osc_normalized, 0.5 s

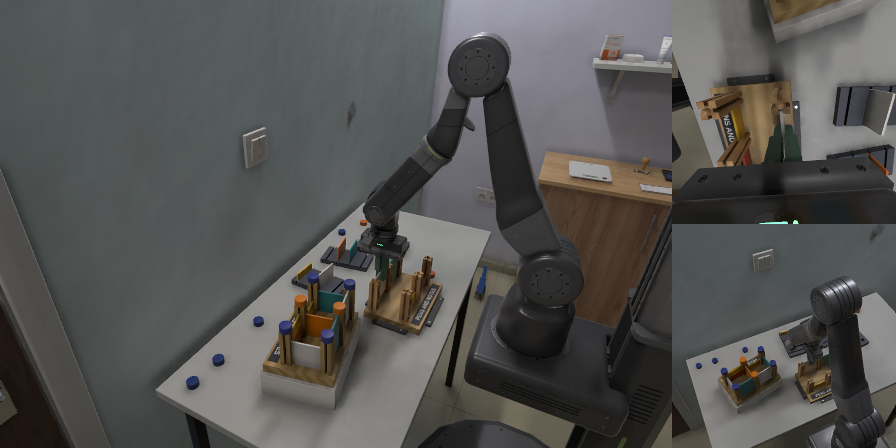R 434 -31 102, 0 0 -100, 100 0 0, 3. Base. Camera 121 838 747, 41 -78 -47, -89 -46 1

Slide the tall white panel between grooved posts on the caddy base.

[-0.001, -0.001, -0.052, 0.002, 0.003, -0.003, 0.64, 0.000, 0.000, 0.000]
